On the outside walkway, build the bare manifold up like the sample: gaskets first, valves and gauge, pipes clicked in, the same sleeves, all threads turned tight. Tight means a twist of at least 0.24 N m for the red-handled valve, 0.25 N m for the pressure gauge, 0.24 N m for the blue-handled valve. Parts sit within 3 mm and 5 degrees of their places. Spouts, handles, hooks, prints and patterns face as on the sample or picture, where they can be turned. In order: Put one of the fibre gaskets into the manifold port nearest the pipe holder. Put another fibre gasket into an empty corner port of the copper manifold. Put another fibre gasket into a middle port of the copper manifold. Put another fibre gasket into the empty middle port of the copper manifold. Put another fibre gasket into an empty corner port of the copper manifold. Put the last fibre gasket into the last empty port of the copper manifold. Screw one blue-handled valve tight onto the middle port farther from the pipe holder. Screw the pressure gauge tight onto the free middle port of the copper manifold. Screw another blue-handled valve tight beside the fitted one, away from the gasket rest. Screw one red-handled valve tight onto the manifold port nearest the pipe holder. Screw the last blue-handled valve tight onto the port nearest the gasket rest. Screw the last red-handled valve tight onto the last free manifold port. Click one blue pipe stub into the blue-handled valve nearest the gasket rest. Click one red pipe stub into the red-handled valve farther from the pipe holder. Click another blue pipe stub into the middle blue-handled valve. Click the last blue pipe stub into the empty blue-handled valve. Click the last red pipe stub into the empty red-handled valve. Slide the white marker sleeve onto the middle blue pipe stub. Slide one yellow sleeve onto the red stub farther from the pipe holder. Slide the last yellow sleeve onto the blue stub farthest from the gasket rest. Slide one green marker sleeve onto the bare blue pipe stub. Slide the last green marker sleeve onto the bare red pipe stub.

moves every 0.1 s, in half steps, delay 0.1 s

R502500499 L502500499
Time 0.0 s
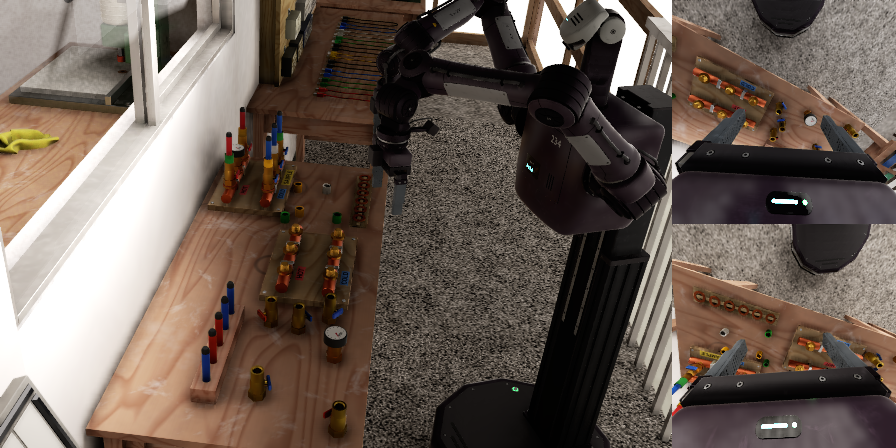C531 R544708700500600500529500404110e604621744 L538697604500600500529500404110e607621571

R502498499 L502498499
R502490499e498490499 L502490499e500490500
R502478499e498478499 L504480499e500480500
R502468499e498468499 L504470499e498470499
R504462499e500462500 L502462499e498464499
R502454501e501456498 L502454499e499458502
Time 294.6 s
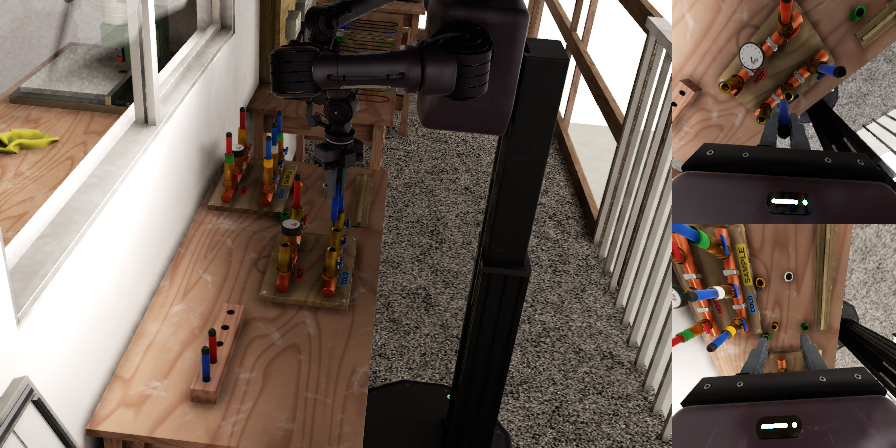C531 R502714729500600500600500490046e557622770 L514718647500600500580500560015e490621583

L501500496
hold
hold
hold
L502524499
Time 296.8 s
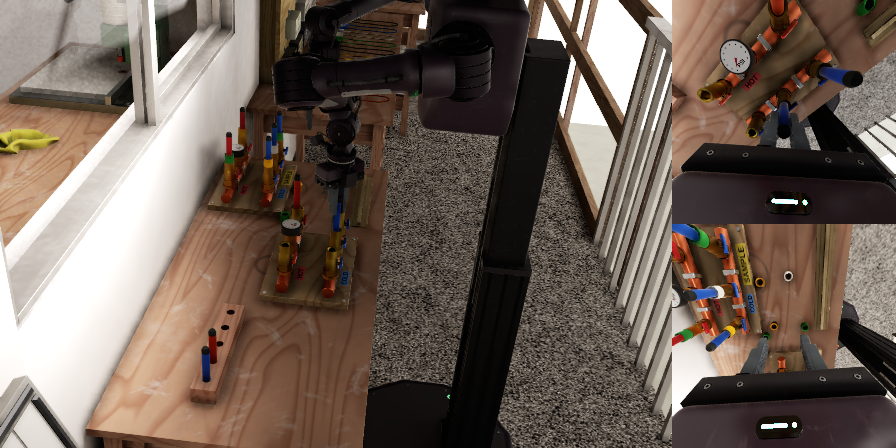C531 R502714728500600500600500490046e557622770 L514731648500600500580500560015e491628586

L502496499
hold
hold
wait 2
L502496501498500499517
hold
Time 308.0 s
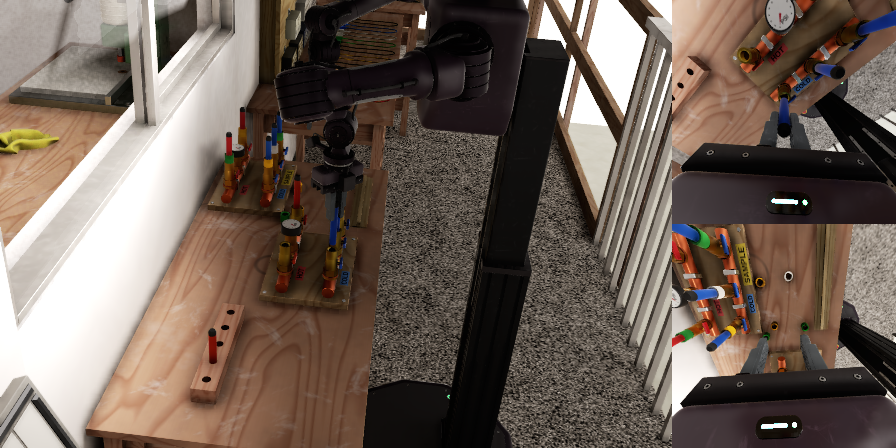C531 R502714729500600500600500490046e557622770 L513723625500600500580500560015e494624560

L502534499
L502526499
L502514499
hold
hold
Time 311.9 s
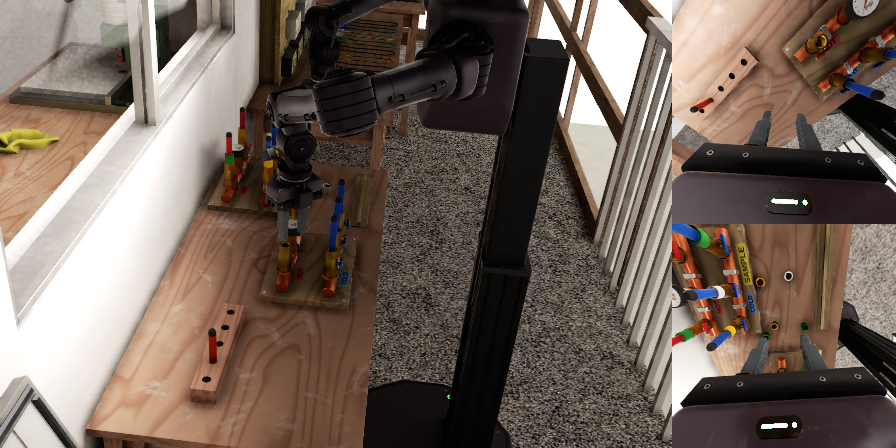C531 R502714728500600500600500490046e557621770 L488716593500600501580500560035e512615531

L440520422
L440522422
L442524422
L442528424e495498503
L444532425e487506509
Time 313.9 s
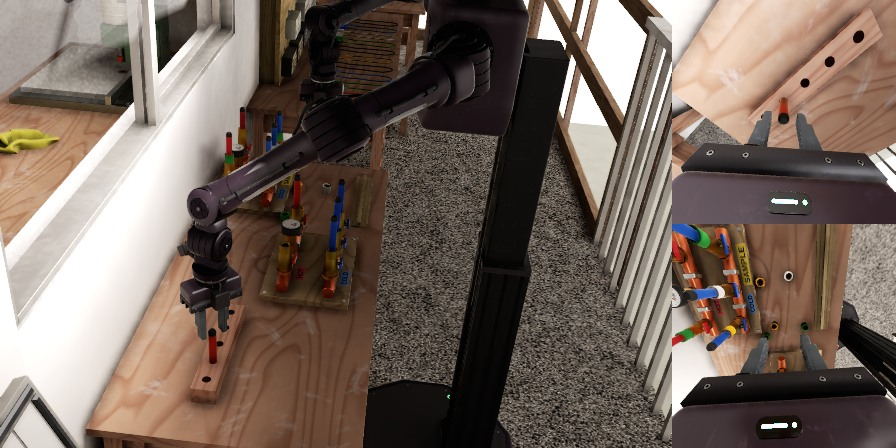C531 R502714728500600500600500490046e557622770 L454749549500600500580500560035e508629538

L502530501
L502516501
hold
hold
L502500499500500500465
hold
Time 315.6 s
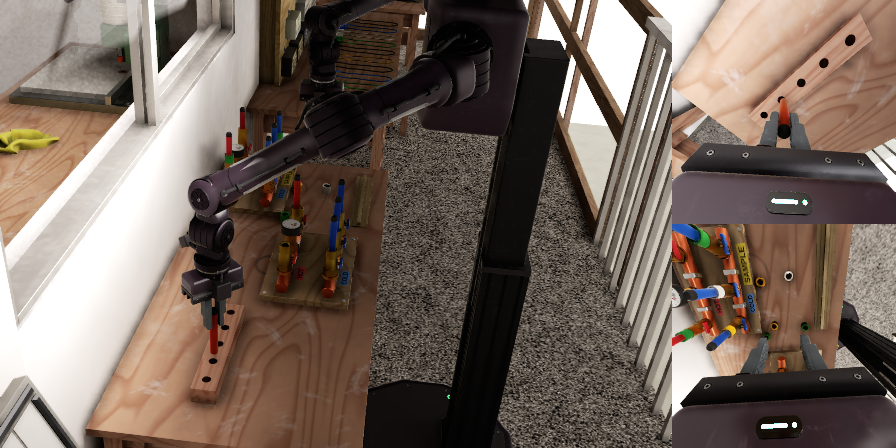C531 R502714728500600500600500490046e557622770 L454741552500600500580501560015e509626535

L531438568500500500500e505466489
L535452580
L537460586
L538468589
L538472589
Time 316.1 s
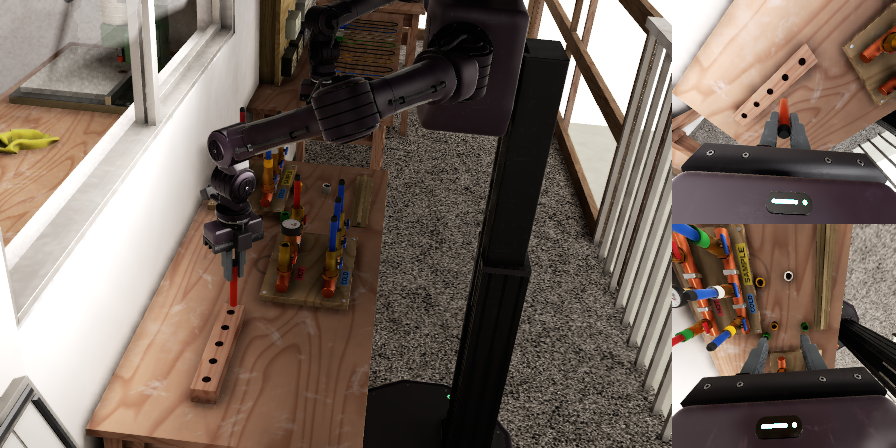C531 R502714728500600500600500490046e557622770 L463726572499600499580501560015e512618532

L538476591
L540478591
L540482591
L540486591e465494545
L540488591
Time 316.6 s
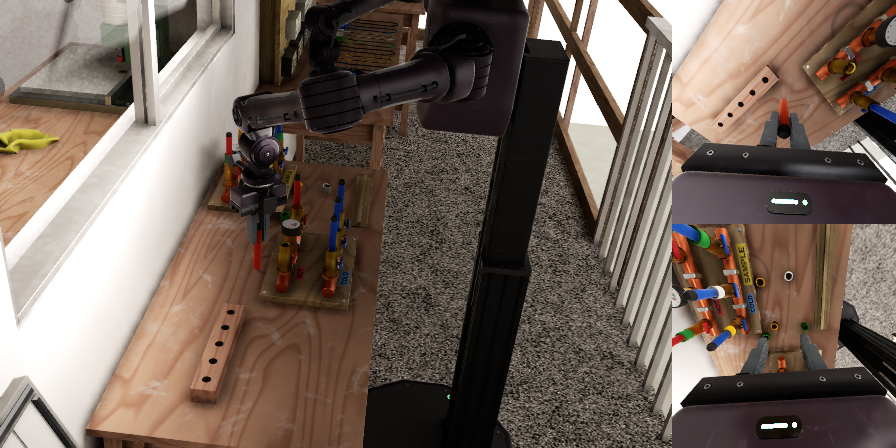C531 R502714728500600500600500490046e557622770 L473720597500600499580501560015e506617539

L539488593
L540492591
L539494587
L534498573
L525502554
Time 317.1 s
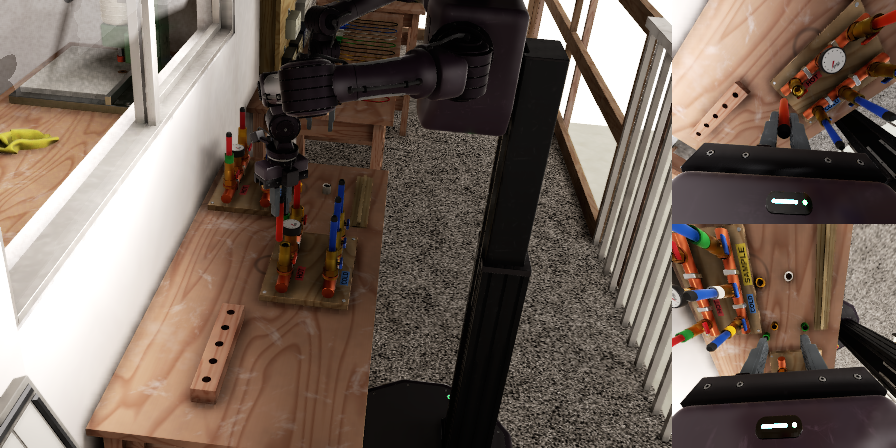C531 R502714729500600500600500490046e557622770 L483717622500600499580501560015e496618555

L513502528
L506502508
hold
hold
hold
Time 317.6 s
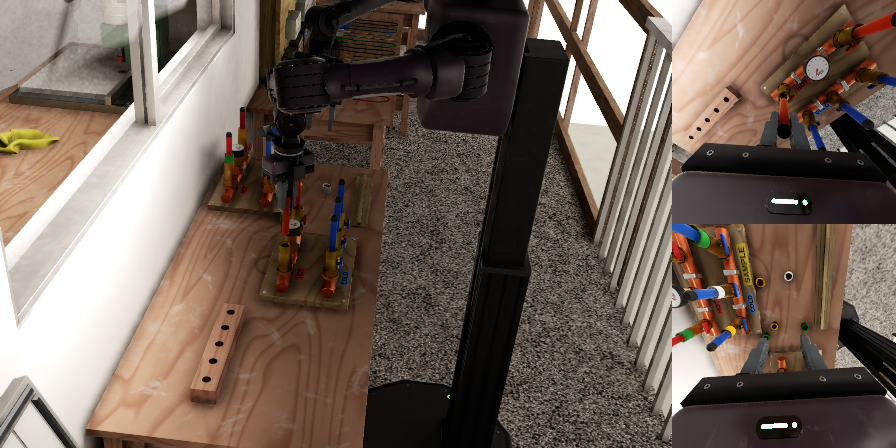C531 R502714728500600500600500490046e557622770 L485718628500600500580500560015e494619561

hold
L501522498
L501544498
L501550498
L500542500
L502532499
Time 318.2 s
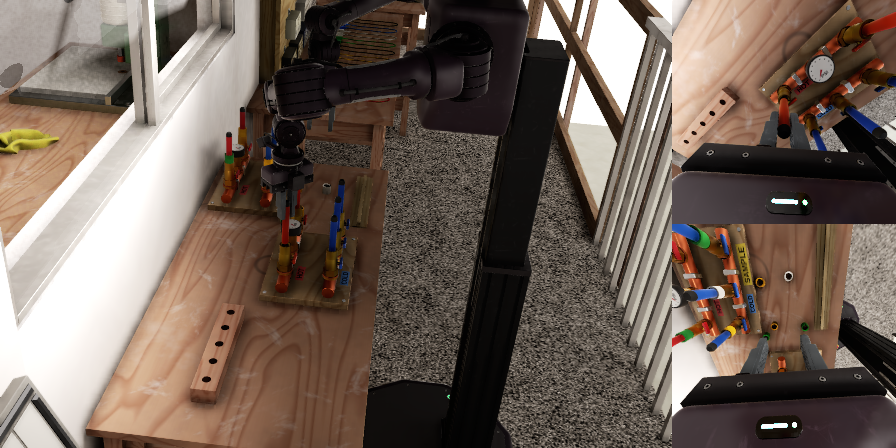C531 R502714729500600500600500490046e557622770 L485725627500600499580500560015e493623563

L501526498
L501514498
hold
hold
L501510498
L502518499
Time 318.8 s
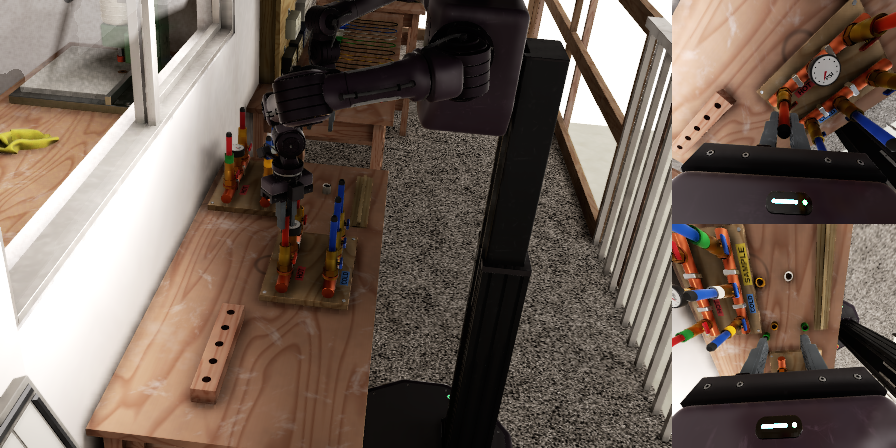C531 R502714729500600500600500490046e557622770 L485730628500600500580500560015e493626564

L502522499
L501526498
hold
hold
L501516498
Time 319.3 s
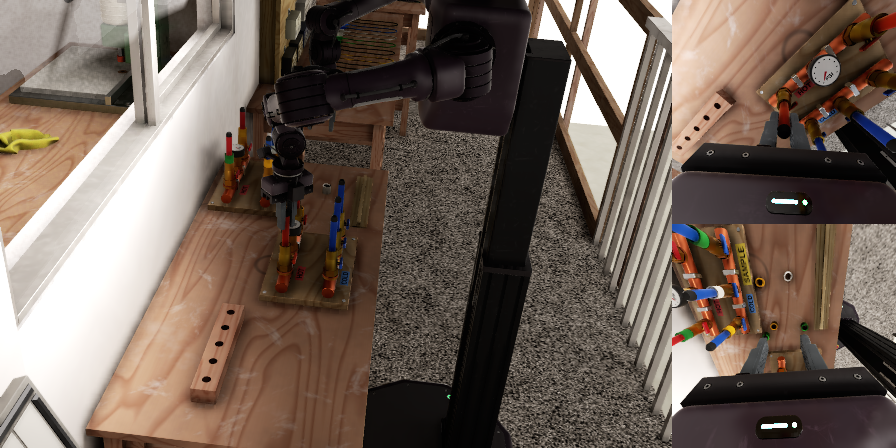C531 R502714728500600500600500490046e557622770 L485731628500600500580500560015e494627564

L501506498
L501500498
L501496498
hold
L500496500500500500500
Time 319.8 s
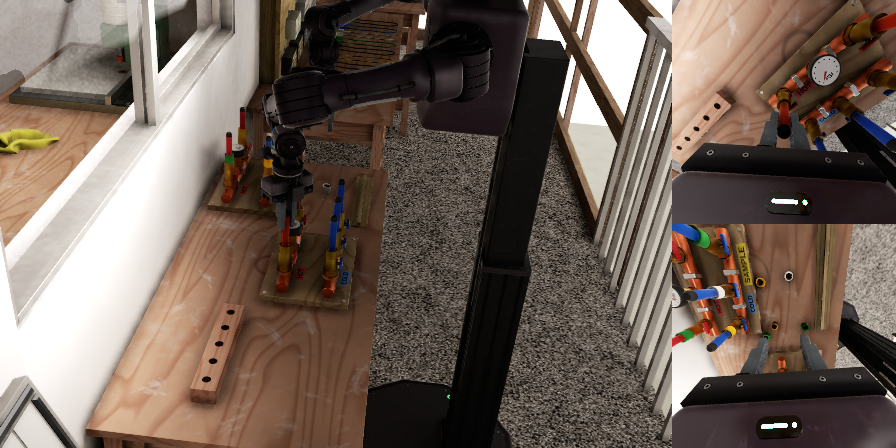C531 R502714729500600500600500490046e557622770 L485731628500600500580500560015e494627563

hold
hold
L500496500500500500517
hold
hold
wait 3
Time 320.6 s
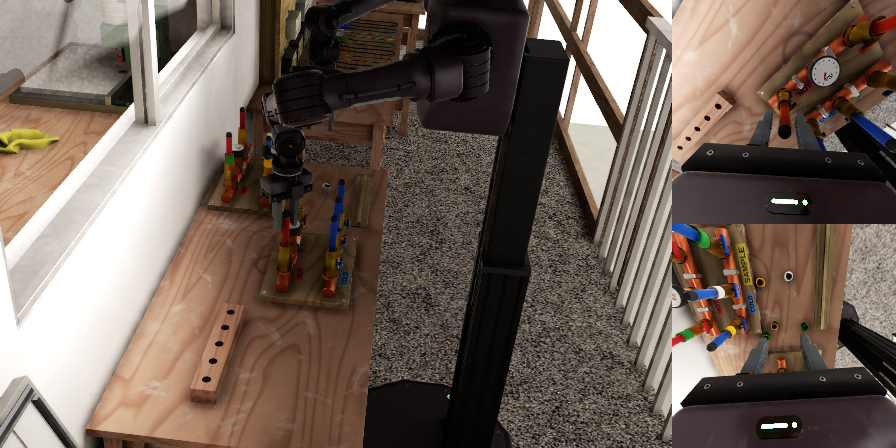C531 R502714729500600500600500490046e557622770 L485730628500600500580500560032e494626563

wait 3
R509520521 L503466497e499478498
R517542544500500500497 L504432493e500456484
R524558556 L501424471500498500500
R524568556 L503434443500496500500
R521574551 L502452416500494500500
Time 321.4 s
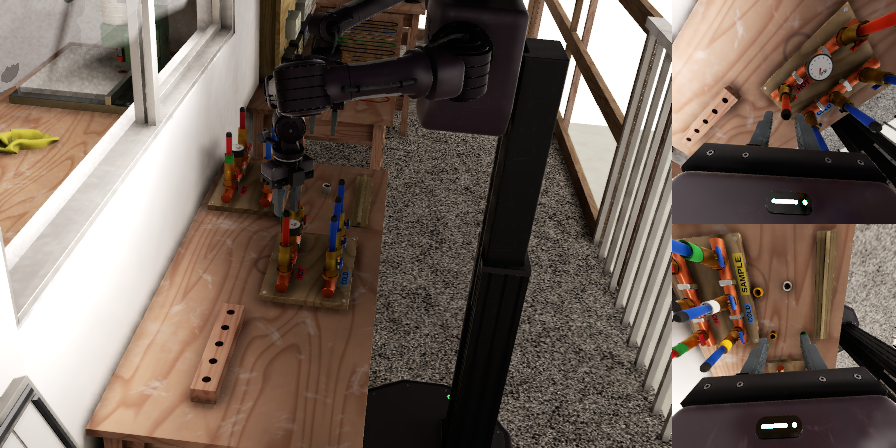C531 R504722737501600500600499490046e562623771 L485719625500600500579500561032e494619559

R519578544 L502472401500494500500
R514584539 L501482395500494500500
R512588532 L503488397500494500500
R512590526e473526491 L503494397500494500500
R510588517e468528487 L503498395498496499500
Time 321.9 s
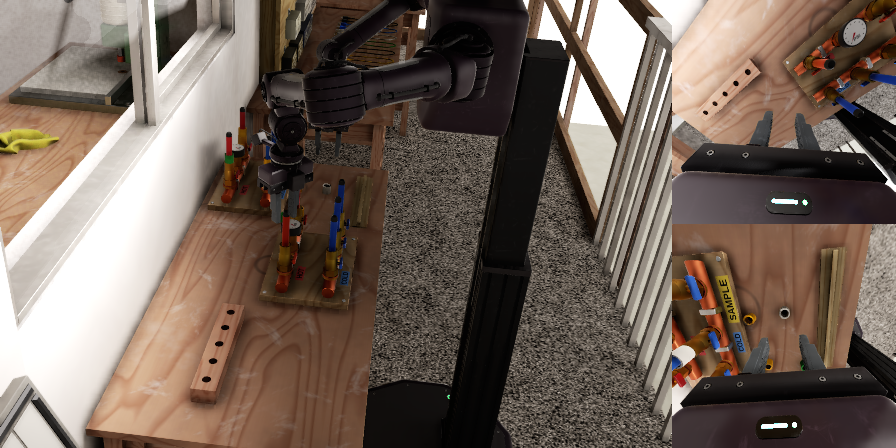C531 R509744749501600500600499490043e562628770 L485710600499600500576500565032e509614535

R504572509 L501502397498496499500
R503556503 L502508401500494500500
R502530501 L503518420500494500500
R502508499 L503522443500496500500
L504516470
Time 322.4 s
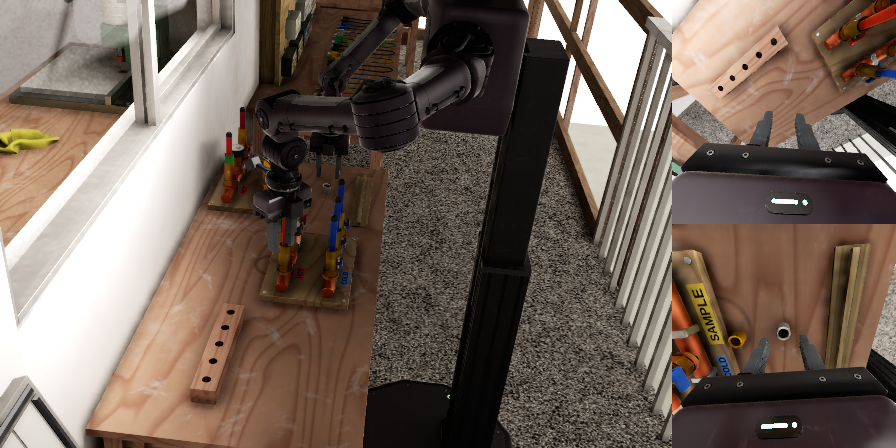C531 R510761752500600500600500490043e555635767 L485712573500600500573500569032e528615520

L502506492498498499500
L500500500
L500500500500500500500
L502500501
hold
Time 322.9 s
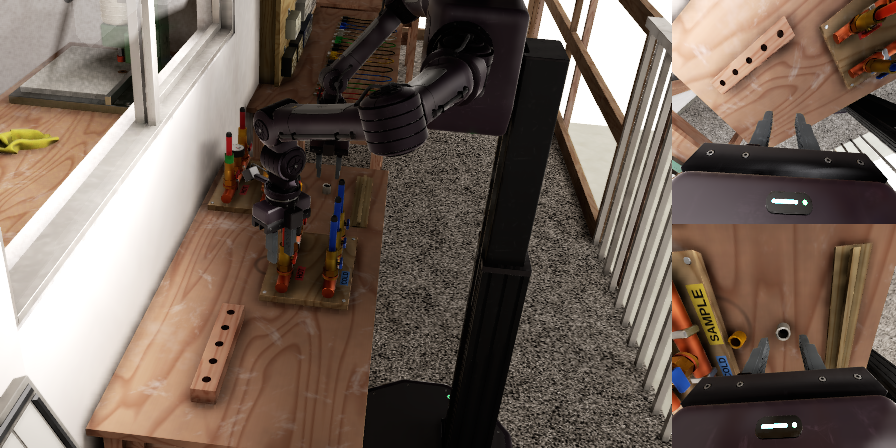C531 R510762752500600500600500490043e555635767 L485714570500600500572500570032e530616519

hold
hold
L501500502
hold
hold
L504500499
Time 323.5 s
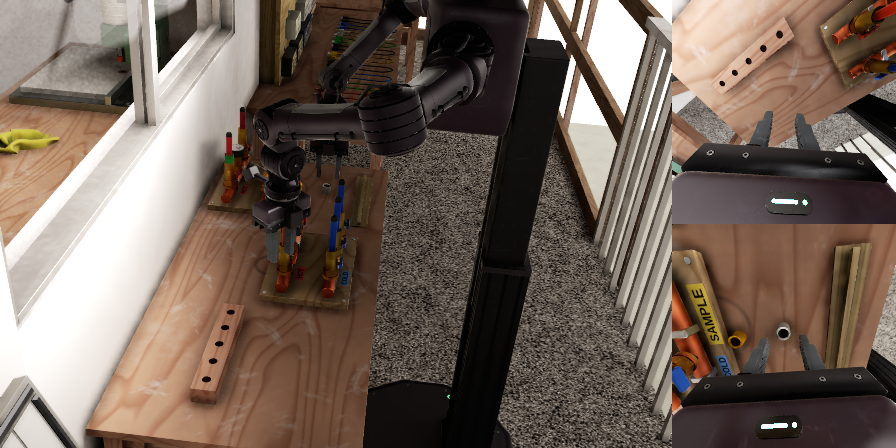C531 R510761752500600500600500490043e555635767 L485714570500600500572500570032e529616519

hold
R500510500
R500528500
R500538500
R502536501
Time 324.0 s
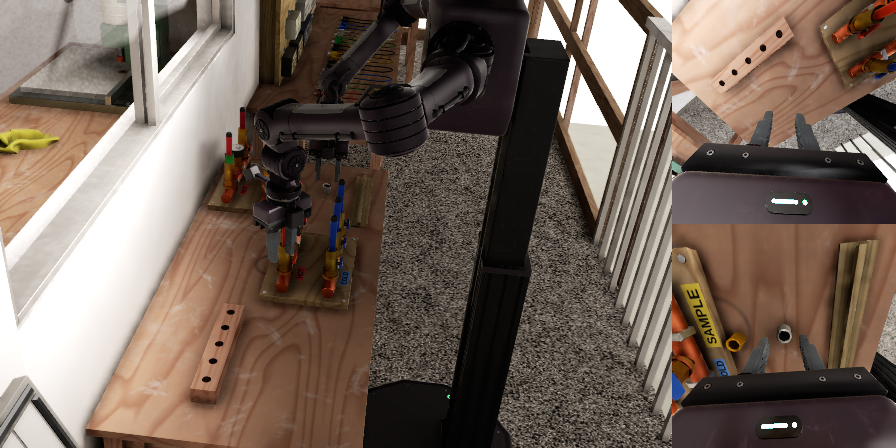C531 R510765752500600500600500490043e554636766 L486714570500600500572500570032e529616519

R501530498
R502526499
R502516501
R502508501
R502502499
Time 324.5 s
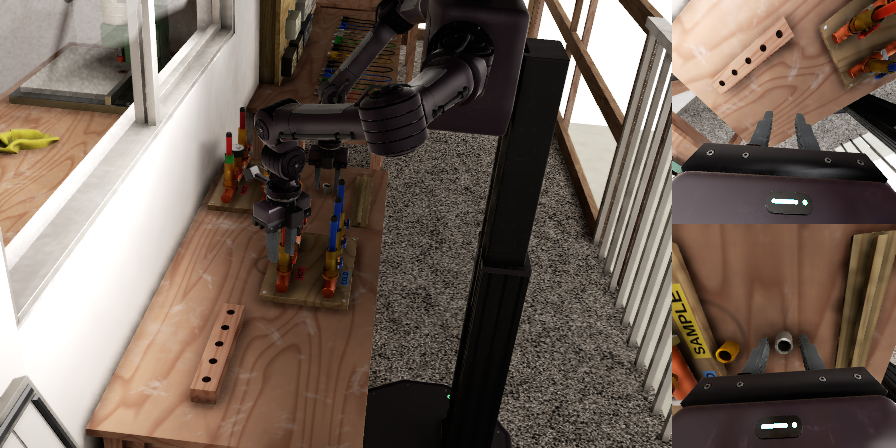C531 R509772752500600500600500490043e551641763 L485714570500600500572500570032e529616519

hold
R502498501500500500477
hold
hold
hold
hold
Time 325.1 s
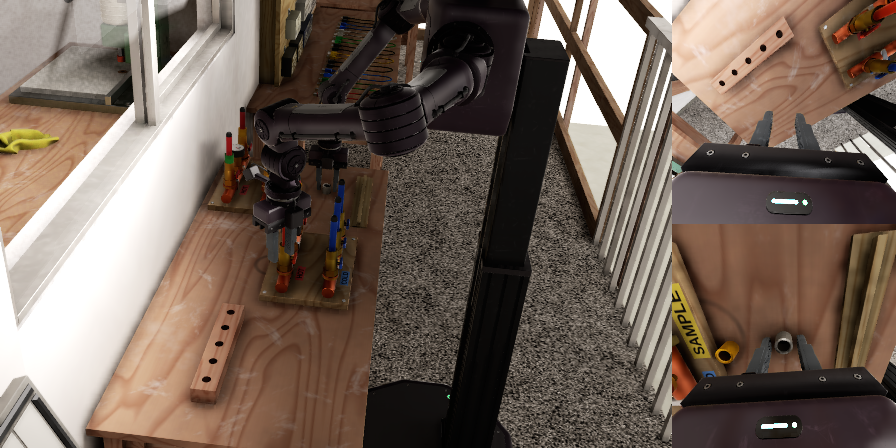C531 R510772752500600500600500490029e551641763 L485714570500600500572500570032e529616519

hold
hold
R502502499499500502496
hold
R502502499500500500500
hold
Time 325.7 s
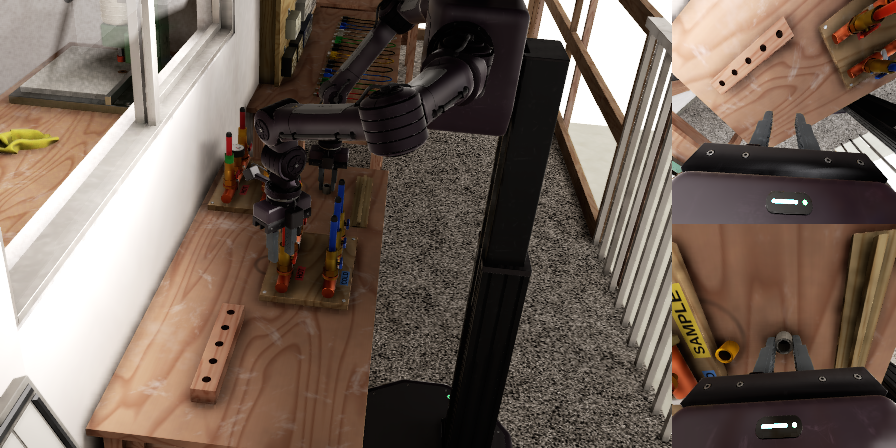C531 R510772752500600500600500490024e551641763 L485714570500600500572500570032e529616519

hold
R501466496
R501430490
R502410478
R504408462 L502500499
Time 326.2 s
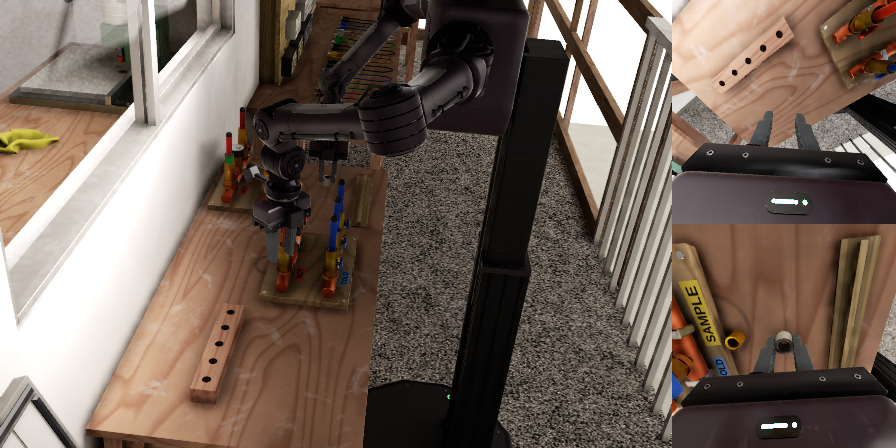C531 R510762750500600500600500490024e554637766 L485714570500600500572500570032e529616519

R504410445e519462513
R505418435
R506426425
R507432419
R506438415
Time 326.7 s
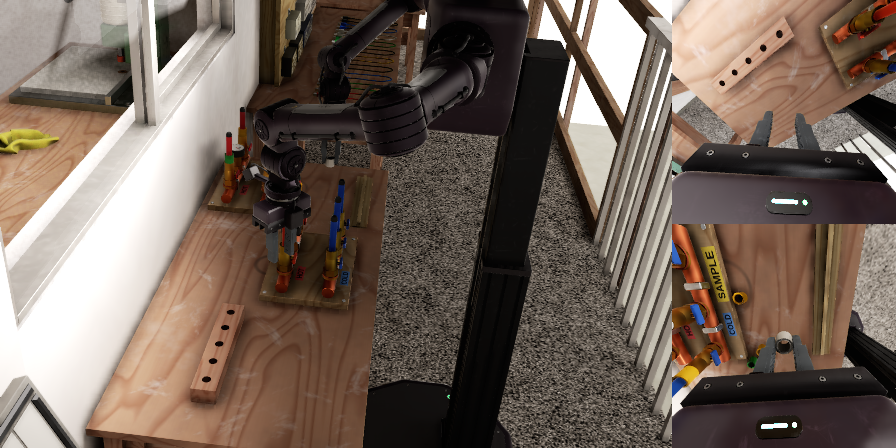C531 R510739733500600500600500490024e560628770 L485714570500600500572500570032e529616519

R505444410
R506448408
R507452405e439502480
R505456404
R505458404
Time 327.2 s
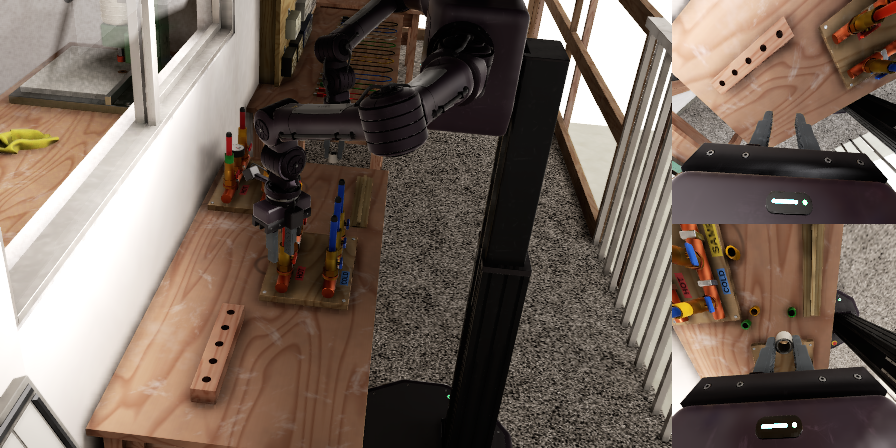C531 R512724708500600500600500490024e550628767 L485714570500600500572500570032e529616519

R508462401e411496453
R509466399e396468439
R507468398e392452423
R507470398e399446413
R509474399e410444397
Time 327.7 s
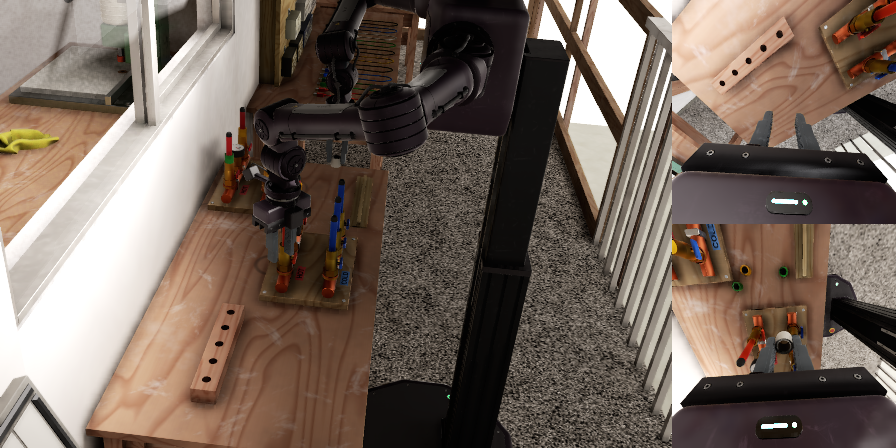C531 R513714681500600500600500490024e525623752 L485714570500600500572500570032e529616519

R509478397e422444388
R507482398e440468391
R508490401e455492399 Le499500502
R508502417
R504510439
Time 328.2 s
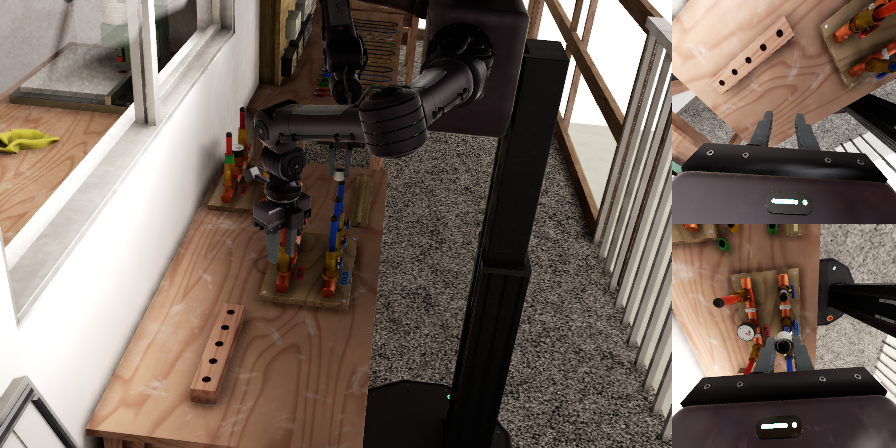C531 R514710653500600501600500490024e505613722 L485713570500600500572500570032e530616519

R504510470
hold
hold
hold
hold
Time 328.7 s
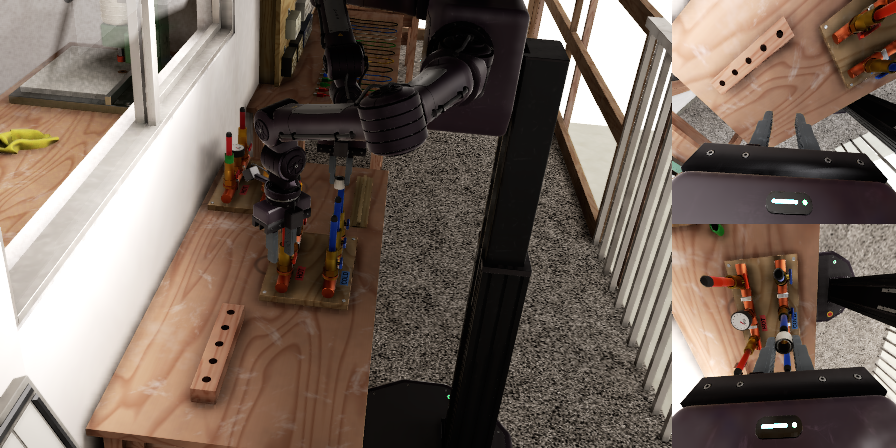C531 R515711647500600500600500490024e503615714 L485714570500600500572500570032e529615519

hold
hold
hold
hold
R501520502
R501540502
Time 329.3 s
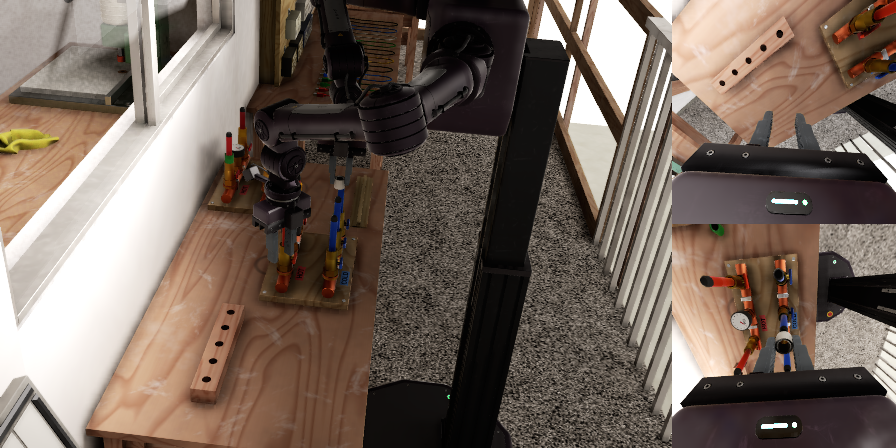C531 R515711647500600500600500490024e503615714 L485714570500600500572500570032e529615519

R501542502
R501538502
R501548502
R504562501
R502570501e501538488
